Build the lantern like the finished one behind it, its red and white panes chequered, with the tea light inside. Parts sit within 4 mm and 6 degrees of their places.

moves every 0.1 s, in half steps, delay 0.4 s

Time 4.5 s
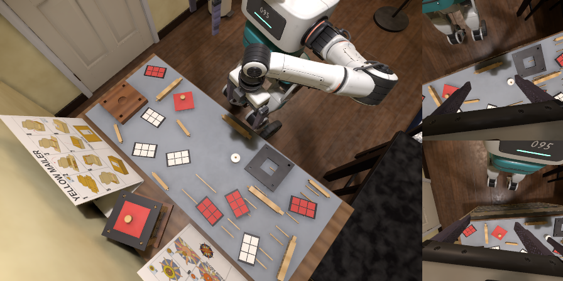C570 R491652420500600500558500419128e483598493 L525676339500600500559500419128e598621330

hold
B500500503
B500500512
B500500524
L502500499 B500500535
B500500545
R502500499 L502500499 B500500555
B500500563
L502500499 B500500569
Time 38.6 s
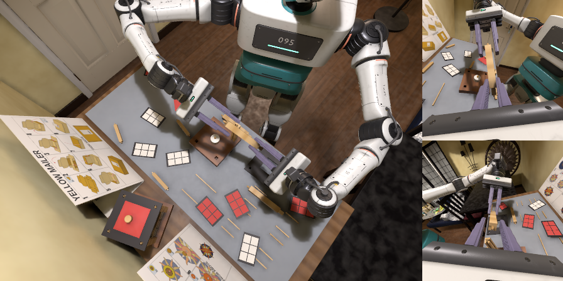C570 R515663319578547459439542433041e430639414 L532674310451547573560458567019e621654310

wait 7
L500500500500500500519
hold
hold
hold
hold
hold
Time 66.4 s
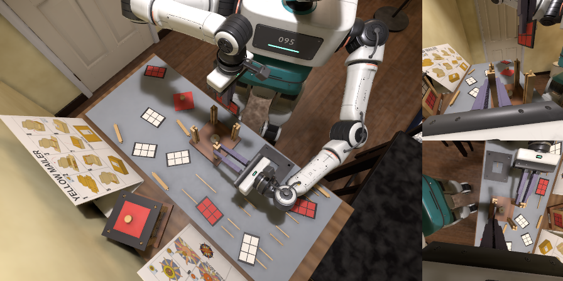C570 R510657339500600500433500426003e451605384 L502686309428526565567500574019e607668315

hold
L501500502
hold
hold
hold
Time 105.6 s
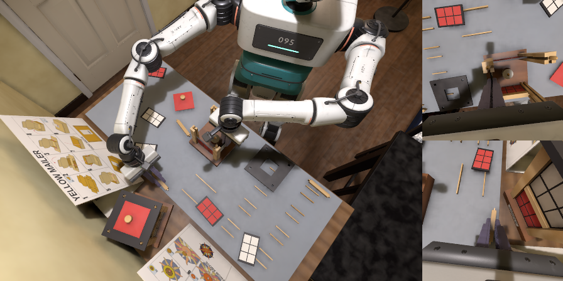C570 R447722285528591470429500430013e445647377 L511702320500600500426500567003e586629318

hold
hold
hold
hold
hold
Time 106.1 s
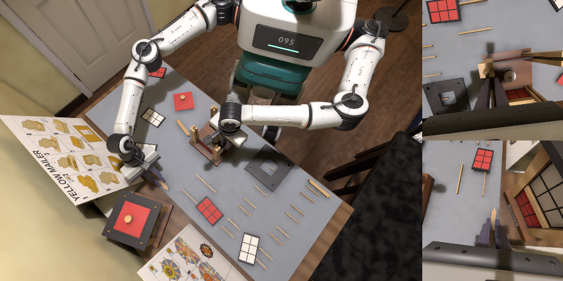C570 R447722285528591470429500430013e445647377 L511708320500600500426500567023e586632318

hold
R500488500 L500482500
R500472500 L503460498500496500500
R501448502 L519434492500482500500
R505430504 L541418482500468500500
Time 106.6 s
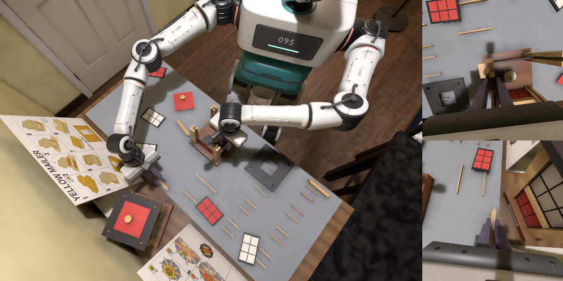C570 R447722285528591470429500430013e445647377 L511708320500600500426500567024e586632318

R519426514502498499500 L572432468500458500500
R536430524e481454530 L599458457500452500500
R548436532500498500500 L613482450502448499500
R553440536500498500500 L616496451502448499500
R556446540502496499500 L615508452502450499500
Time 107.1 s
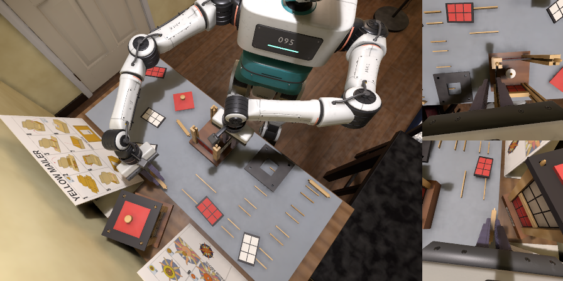C570 R447712286528591470428499430013e443643379 L516695318500600500418500557024e591625317

R557450541 L613512450499450498500
R558452540 L613518450501450497500e599502508
R560452542502498499500 L612522451502450499500e595508513
R562454542502496499500 L612526451502450499500e592512518
R562456542 L612530451499450498500
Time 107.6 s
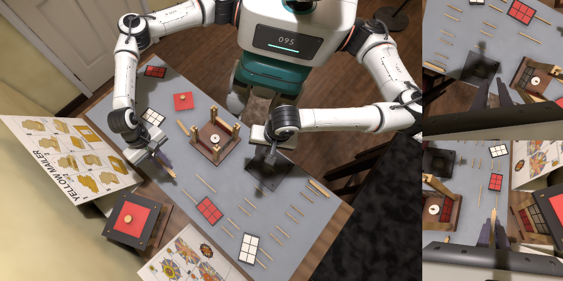C570 R460695294529591471430499429013e438632389 L545690305499600500401499514024e620621311

R563460544500496500500 L609534451499450498500
R563462544 L607538452499452498508
R563470544501498497500 L604544454501452497500
R561480541501498497500 L593546459500456500500
R543496529502498499500e501490504 L563542472500466500500
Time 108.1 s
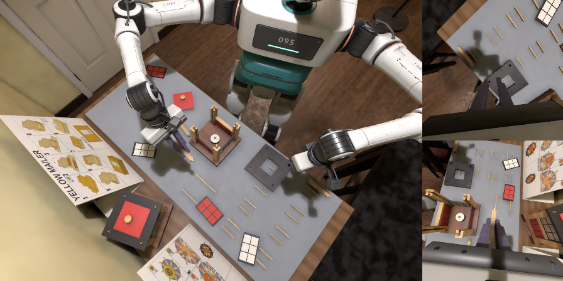C570 R476682306529591472431500427013e436627396 L575696291499600500406499466024e647624315

R523508516e501492502 L535532484499478498500
R510510508 L513518494
L503506498
hold
L500500500500500500500
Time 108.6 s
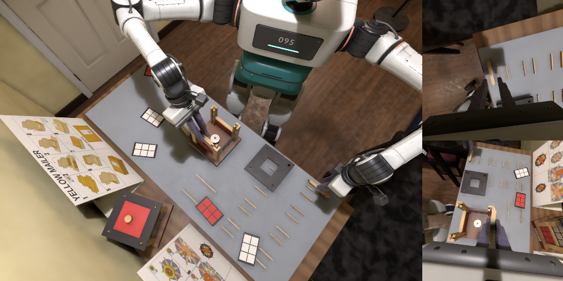C570 R492675316530591472433499426013e435623400 L600708280499600500428500431032e663631321

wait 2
R500504500 L500506500
R500510500 L500516500
R500518500 L500530500
R500524500 L500538500
R500524500 L500540500
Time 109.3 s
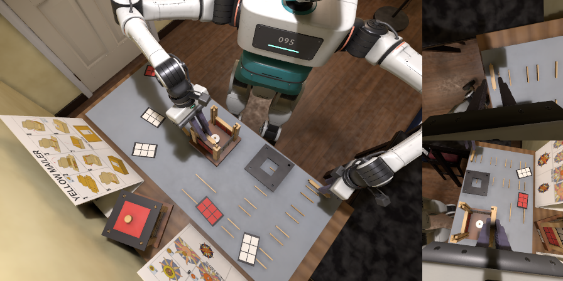C570 R493676317530591473433500426013e435623400 L602710279500600500431500428032e663632322

R500520500 L499534498
R500514500 L500522500
R500508500 L500510500
L500504500
L500502500
